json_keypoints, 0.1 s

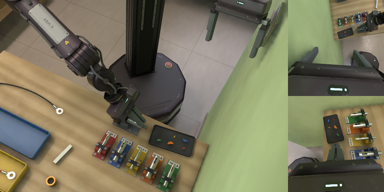R 535 -252 64, 48 47 -74, 70 -71 0, 4. L 536 -30 377, 38 -21 -90, -82 -53 -22, 110. Camera 901 -423 914, -46 22 -86, 33 94 6
{"right": {"points": [477.1, -307.9, 152.7, 526.5, -243.0, 63.9, 543.2, -260.0, 64.0]}, "left": {"points": [490.4, -4.9, 485.3, 482.8, -64.0, 362.6, 589.1, 4.9, 391.6]}}

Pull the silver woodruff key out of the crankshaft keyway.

{"right": {"points": [475.9, -307.2, 158.1, 527.3, -243.0, 70.2, 541.4, -257.3, 70.2]}, "left": {"points": [489.0, -3.3, 485.6, 481.5, -62.6, 362.9, 587.8, 6.3, 392.0]}}
